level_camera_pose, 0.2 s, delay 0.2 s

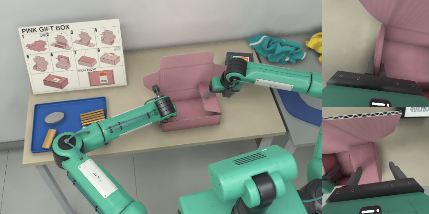R 218 1173 895, -18 96 19, 98 15 15, 83. L -17 1263 861, -7 89 45, 99 0 15, 9. Base. Camera 1286, -1 81 58, 100 1 0
R555793474482596519598515515083 L496816465493589545599500515009 B500500500

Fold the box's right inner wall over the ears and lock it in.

R550802474484589543598510515058 L495818466493588547599500515008
